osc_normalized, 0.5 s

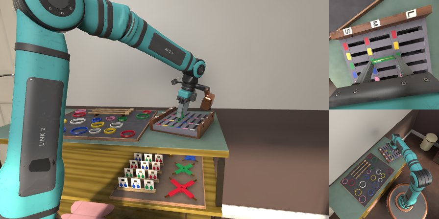R 479 -488 61, 14 20 -97, 81 -59 0, 61. Camera -341 -292 314, 95 -13 -27, -14 -99 -3

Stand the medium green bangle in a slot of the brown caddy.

[-0.004, -0.004, -0.066, -0.229, 0.158, -0.001, -0.07]
